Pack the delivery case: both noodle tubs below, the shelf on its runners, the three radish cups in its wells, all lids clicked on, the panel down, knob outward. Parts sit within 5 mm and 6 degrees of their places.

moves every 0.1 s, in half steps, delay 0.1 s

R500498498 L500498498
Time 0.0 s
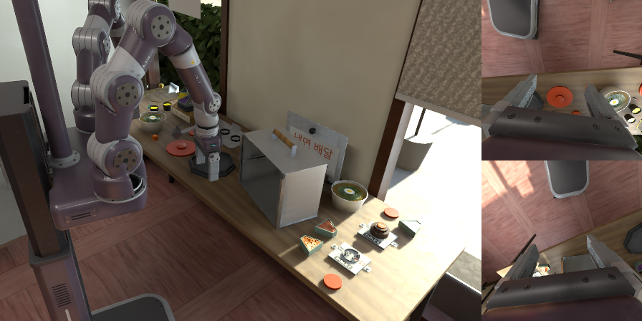C533 R478664492500600500456500590094e449550465 L389678619500600501456499590094e387564579

B501502503
R499500496 B505509509
R498500498 L498498498 B510518518
B515528528
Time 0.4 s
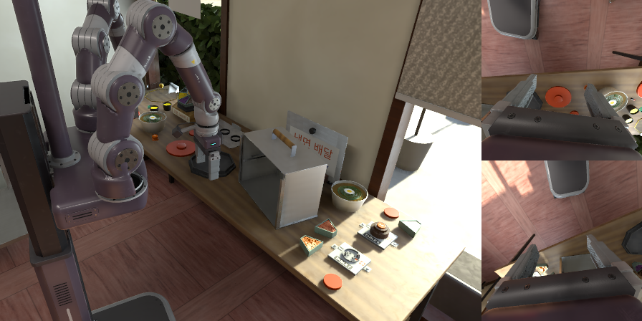C533 R478664495500600501454500589094e449550467 L387677621500600501454499589094e386564580

B519536537
B523544545
B526551552
B529557557
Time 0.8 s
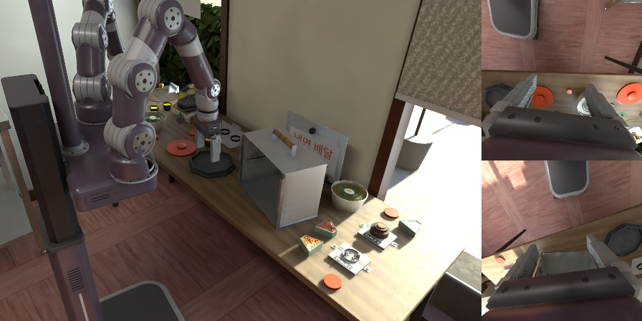C533 R476664523500600500444500583094e450550489 L372678638500600501444499583094e376564595

B530560561
B531563564
B531564565
B531564565
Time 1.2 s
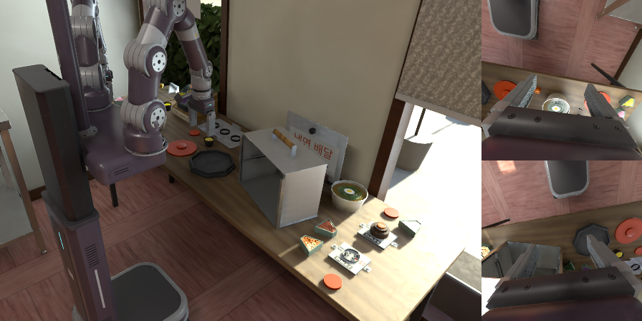C533 R467664566500600500431500572094e447550527 L343678660500600500431499572094e356564618

B530561563
B529558559
B527553554
B524547548
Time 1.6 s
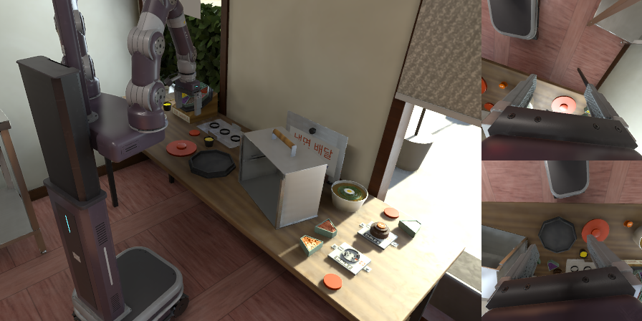C533 R449664606500600500419500559094e437550564 L311678677500600500419500559094e331564638

B521539540
B517531532
B512523523
B507513514
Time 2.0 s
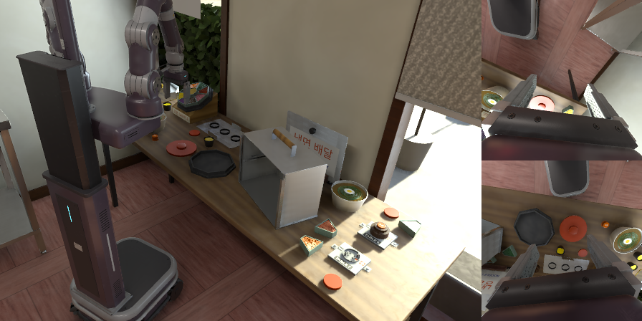C533 R435664629500600500413500549094e427550588 L290678684500600500413500549094e312564648

hold
hold
hold
hold
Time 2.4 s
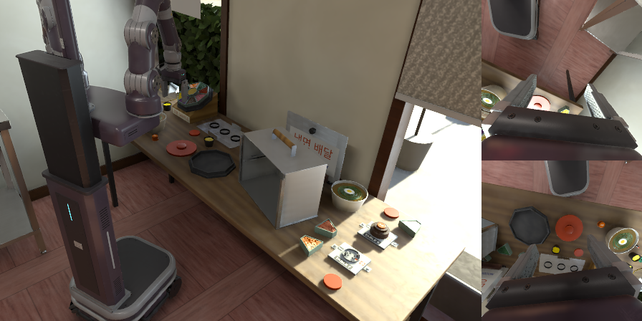C533 R433664631500600500412500548094e424550593 L287677684500600500412499548094e308564650

hold
hold
hold
hold
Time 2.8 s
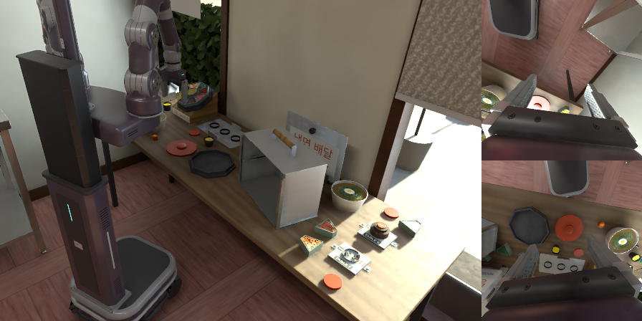C533 R433664632500600500412500548094e424550593 L287678685500600500412500548094e308564650

hold
hold
L512508510502498500500
L526522527506496503497
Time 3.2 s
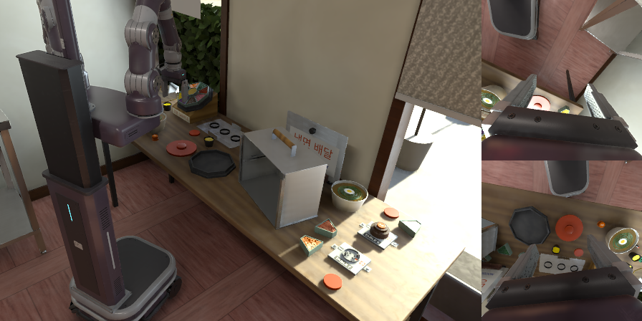C533 R433664632500600500412500548094e424550593 L287678685500600500412499548094e308564650

L547538547509494504500
L562550562511492504497
L571556570513492504500
L571558571516490503500
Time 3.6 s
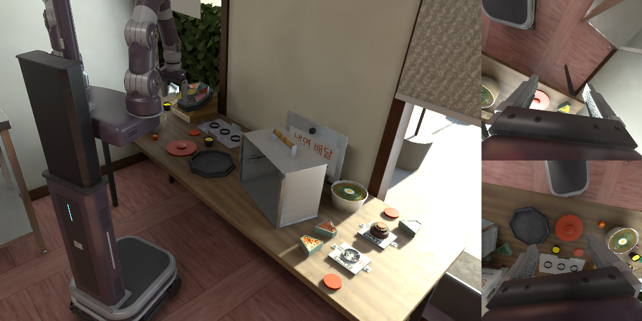C533 R433664632500600500412500548094e424550593 L297687696497600506410494543088e312569658

L571558571516488501500
L571558571516486499495
L573558572517486497500
L573556572517486495500
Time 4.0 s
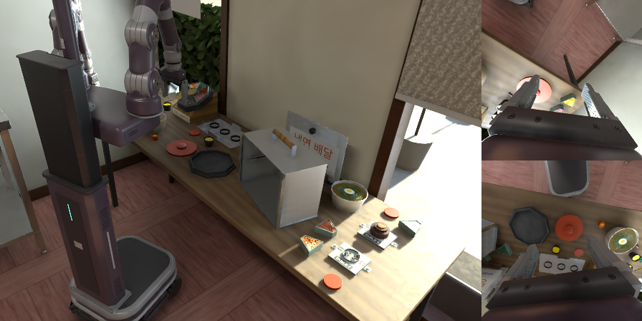C533 R433664632500600500412500548094e424550593 L312699711495599516407490534083e320580669

L573556572518484493500
L573556572518484491495
L574558572518482491500
L575556570516482491500
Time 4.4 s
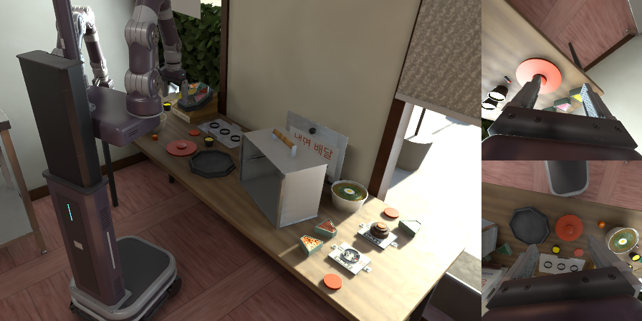C533 R433664632500600500412500548094e424550593 L326712726498597526403492523078e329593677

L571554568516482489500
L566548563514482488497
L550536548512486490500
L533522530509490494500
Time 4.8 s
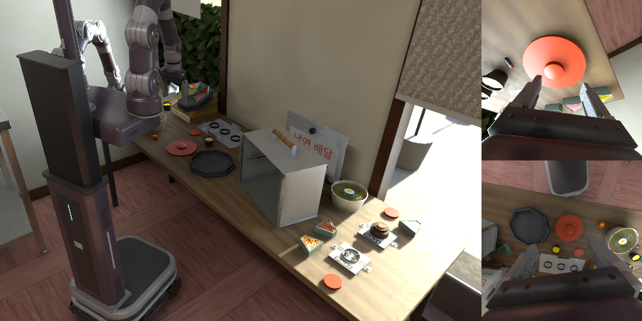C533 R433664632500600500412500548094e424550593 L340723740501594534400498509075e337609682

L516510513
hold
hold
hold
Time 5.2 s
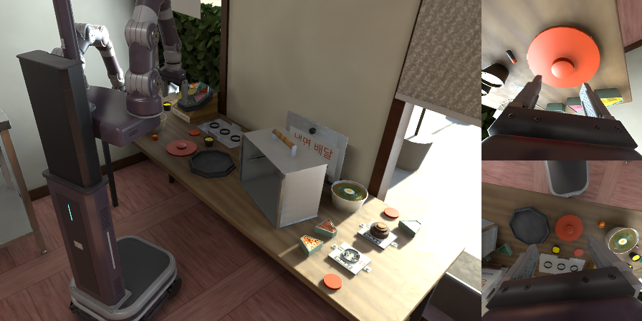C533 R433664632500600500412500548094e424550593 L343725743502593537400499506075e340614683

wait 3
L501496496
L501494496
hold
hold
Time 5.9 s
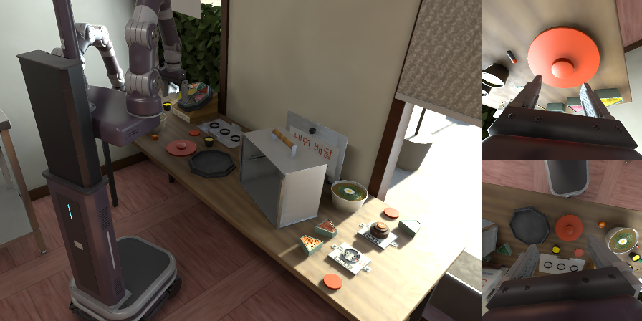C533 R433664632500600500412500548094e424550593 L343725743502593537400499506075e340614683

hold
L502508498
L502520498500500498491
L502530498
L502532498500500500495
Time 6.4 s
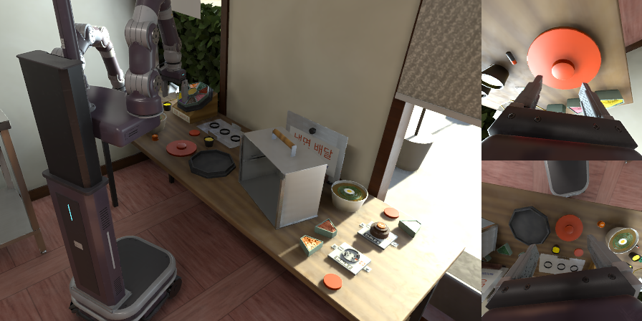C533 R433664632500600500412500548094e424550593 L344727743502593537400500506066e340616683

L502526498
L501518496502500500460
L501508496502500500460
L501506496500500500490
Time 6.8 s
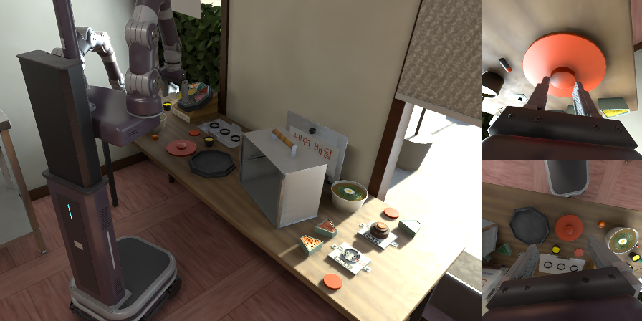C533 R433664632500600500412500548094e424550593 L344732743502593538400500506045e340621684

L501506496500500500490
L501506496500500500490
hold
L499506496498500500500
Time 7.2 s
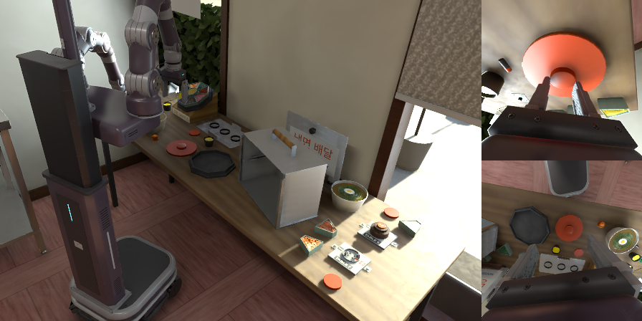C533 R433664632500600500412500548094e424550593 L344732743502592538400500506044e340621683

hold
hold
hold
L498488498
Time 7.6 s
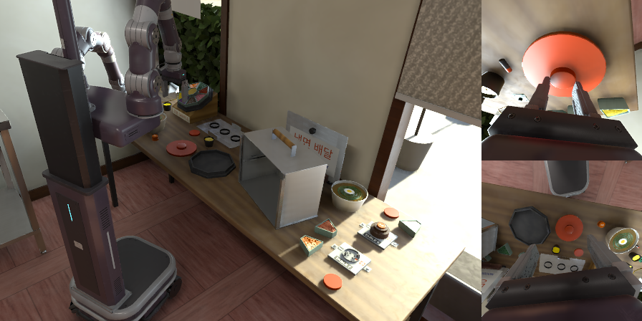C533 R433664632500600500412500548094e424550593 L344732743502593538400500507044e340621684

L498470498
L500452500
L501444496
L501440496
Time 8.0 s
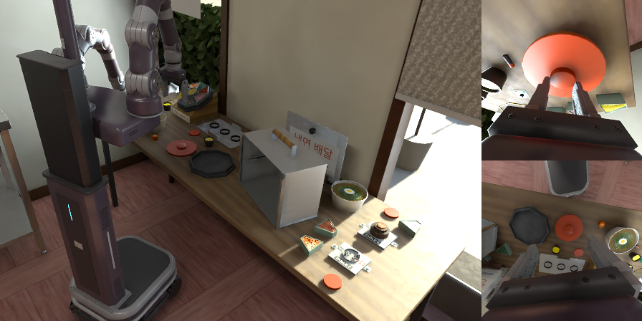C533 R433664632500600500412500548094e424550593 L344728743502593538400500506044e340616683

L501442496
L500448498
L503454492
L517464471498504500500
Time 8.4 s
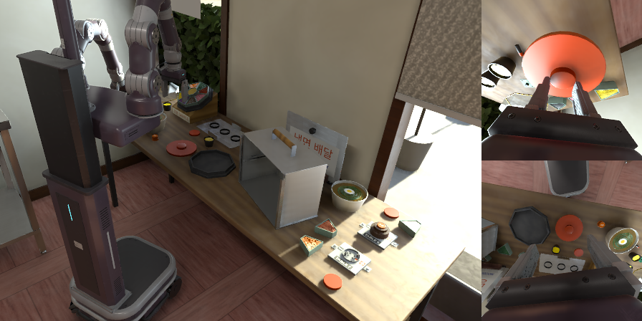C533 R433664632500600500412500548094e424550593 L344716742502593538400500506044e340606682

L534472445496508499500
L548478423496512501500
Re499500504 L556486412496516501500e532470455
Re501500504 L560492405496518501500e531484439
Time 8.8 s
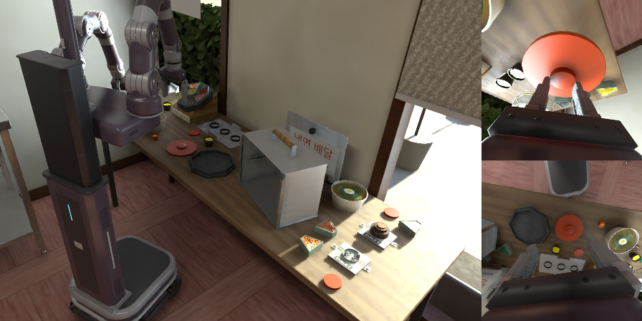C533 R433664632500600500412500548094e424550593 L349710733504593536401500511044e343597678

Re501500504 L562496405496518501500e531492430
Re501500504 L559498409496518501500e528494434
Re501500504 L553500418496518501500e527496442
L541500438498514502500e520496459
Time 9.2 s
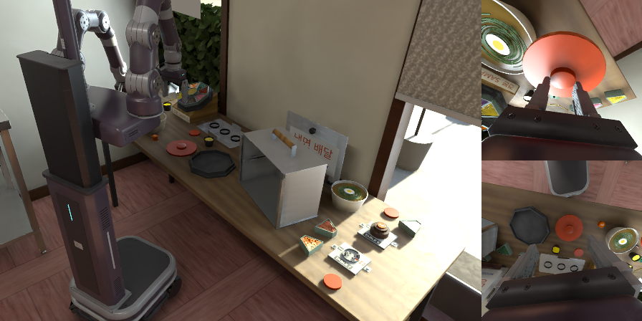C533 R433664632500600500412500548094e424549593 L361709715508594533403500524044e348594664

L530500459498508500500
L516500477
L506500491500502500500
hold
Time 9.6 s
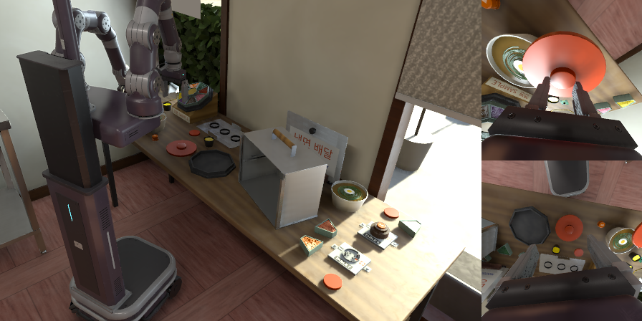C533 R433664632500600500412500548094e424550593 L366710705510595531405500530044e351594658

L500498498
hold
hold
hold
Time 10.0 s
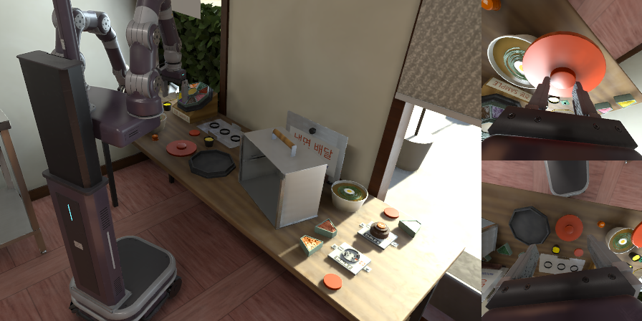C533 R433664632500600500412500548094e424550593 L367710705510595531405500531044e351594657

L516498499500504500500
L539500499500510500500
L565500499500516500500
L584500499500520500500
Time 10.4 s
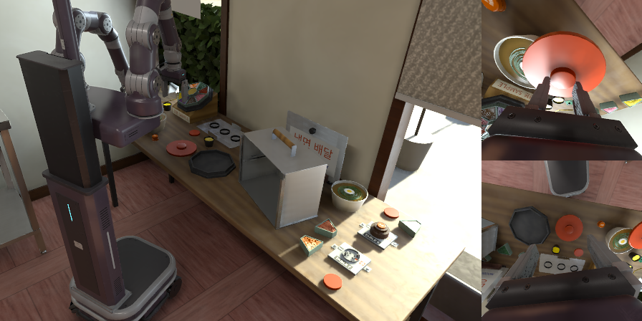C533 R433664632500600500412500548094e424550593 L372710705511595530406500535044e353594657

L594502498500522500500
Re500498500 L588504495500520500500e543520498
L564510495500514500500
L535516496500508500500
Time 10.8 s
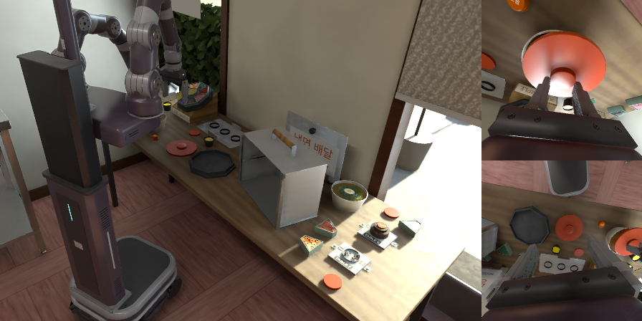C533 R433664632500600500412500548094e424550593 L389711706515595528412499548044e361597657

L513520496
L502518498500502498500
L497510495
L495506493502500498500
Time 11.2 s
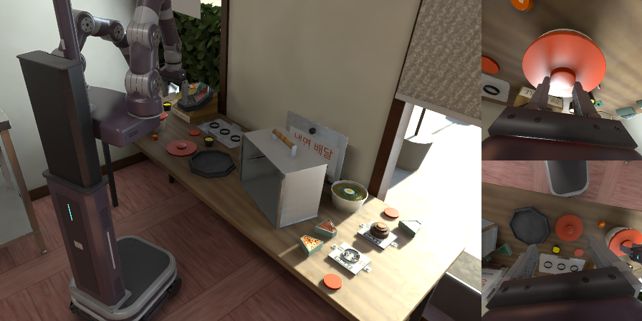C533 R433664632500600500412500548094e424550593 L392715705516595527414500550044e364601658

Re498500502 L497504493507500497500e491512484
Re500500502 L497506495509500495500e486520475
L499504496507500495500
hold
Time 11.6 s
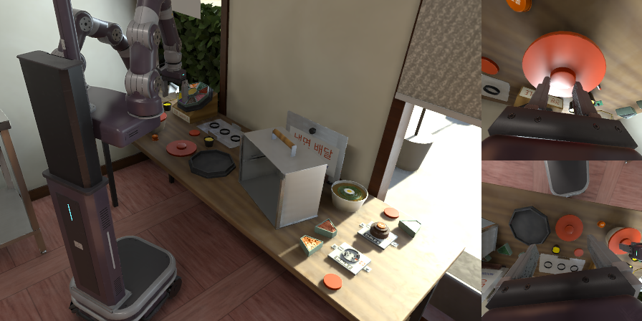C533 R433664632500600500412500548094e424550593 L392716705518593531414500550044e363603655

hold
hold
L500508500
L498520498
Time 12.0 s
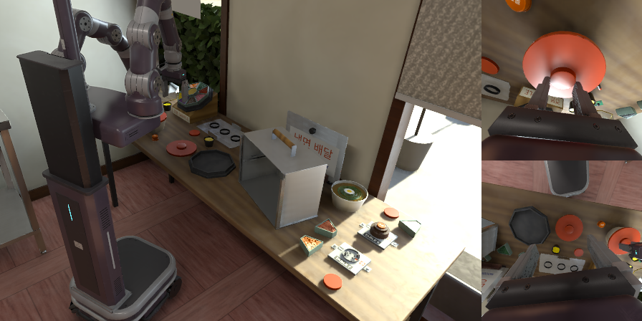C533 R433664632500600500412500548094e424550593 L392717704519593532414500550045e362604655

L498528498
L497538495
L497540495
L497538495
